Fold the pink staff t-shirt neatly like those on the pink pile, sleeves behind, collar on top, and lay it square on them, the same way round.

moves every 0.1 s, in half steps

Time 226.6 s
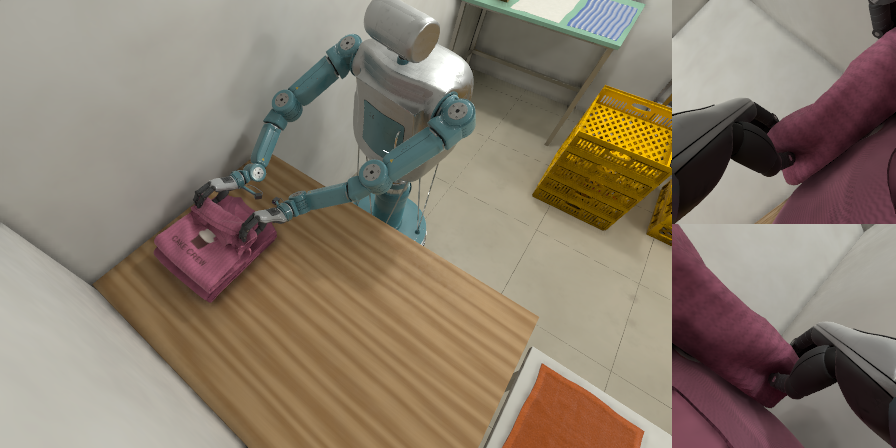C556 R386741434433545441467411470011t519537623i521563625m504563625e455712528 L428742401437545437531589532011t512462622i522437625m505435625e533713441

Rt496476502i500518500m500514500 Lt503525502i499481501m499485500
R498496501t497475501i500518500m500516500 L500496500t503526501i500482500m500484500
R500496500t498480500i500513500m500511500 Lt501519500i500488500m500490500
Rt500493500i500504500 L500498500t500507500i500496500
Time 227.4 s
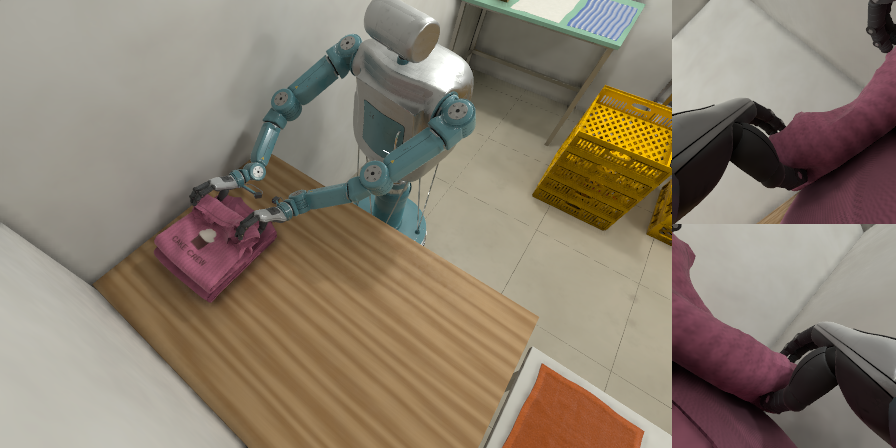C556 R387740434433545441467411470057t515511624i521583626m504582625e455711529 L429740401437545437531589532057t515489624i521418625m504417625e534713439

R500498500 L500498500
R500498500 L500496500
R500496500
hold
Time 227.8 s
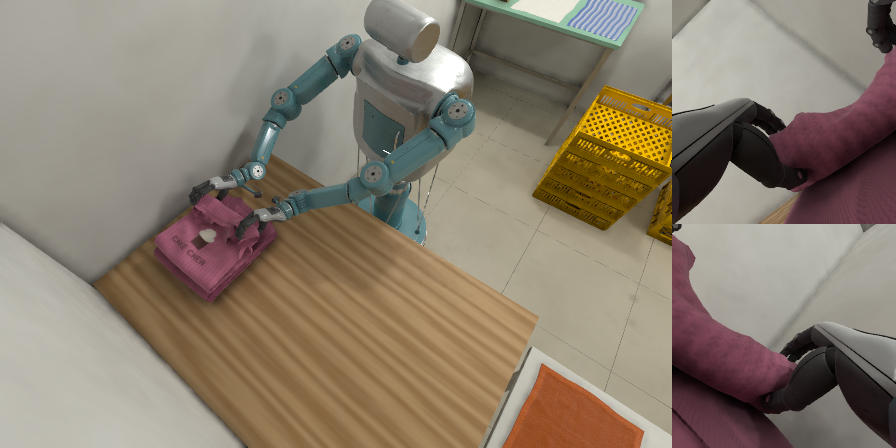C556 R386740434433545441467411470057t515511625i521583626m504582625e454711529 L428740401437545437531589532057t515489624i521418625m504417625e534713439

hold
hold
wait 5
B498500500
B488498500
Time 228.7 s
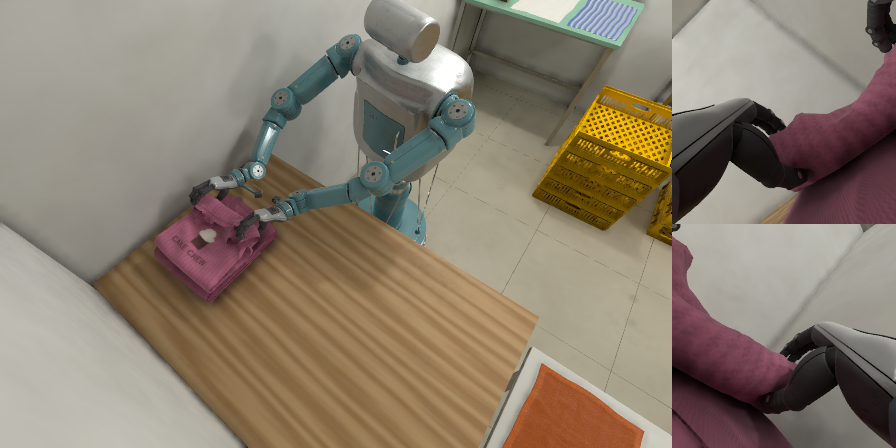C556 R387740434433545441467411470057t515511625i521583626m504582625e455711530 L429740402437545437531589532056t515489624i521418625m504417625e534713439

L501498502 B473494500
R504496505500500500500 B463492500
B462492500
B473495500
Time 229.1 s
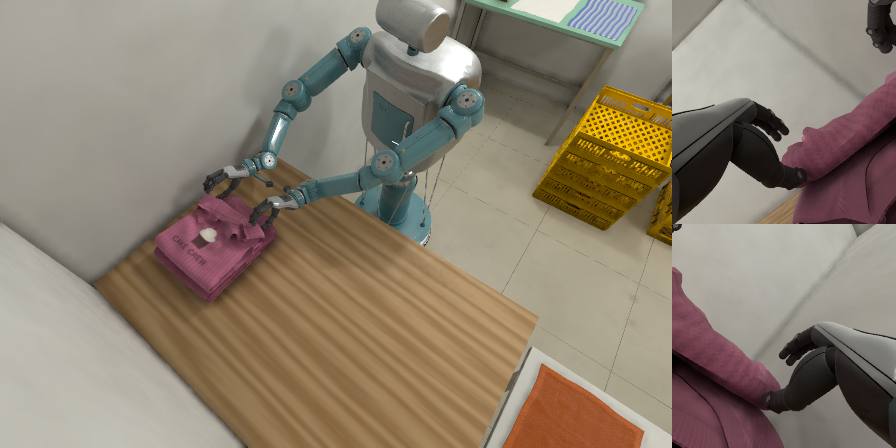C556 R397739447433545441467411470057t515511625i521583626m504582625e463711541 L439739415437545437531589532056t515489624i521418625m504417625e543713450

R498504497 B489498500
hold
hold
hold
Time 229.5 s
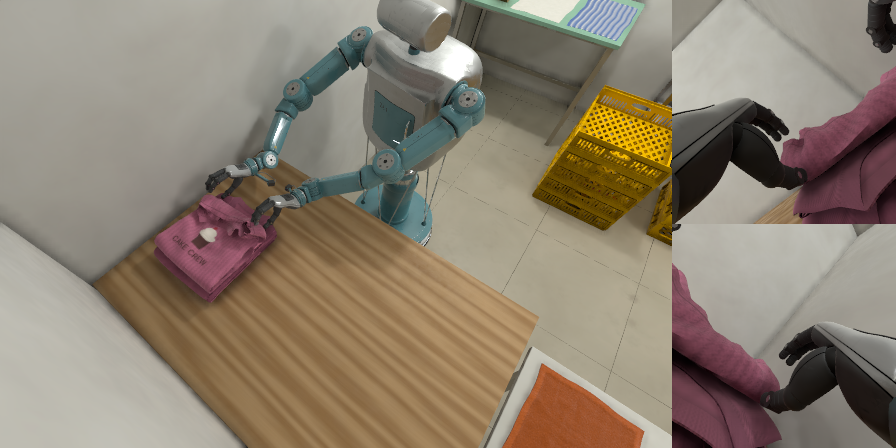C556 R397740448433545441466411470057t515511625i521583626m504582625e465711543 L439740415437545437531589532056t515489624i521418625m504417625e545713452

hold
hold
hold
hold
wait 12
